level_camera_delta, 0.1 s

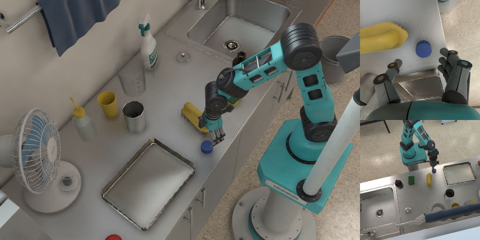R 68 1158 748, -8 100 1, 58 5 -81, 73, tips 0 -44 122, 19 44 123, 0 44 123, -19 44 123. Camera 1251, -3 82 57, 100 3 0

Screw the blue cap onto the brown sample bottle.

R494524494501470494498t500501500i500499500m500499500r500499500
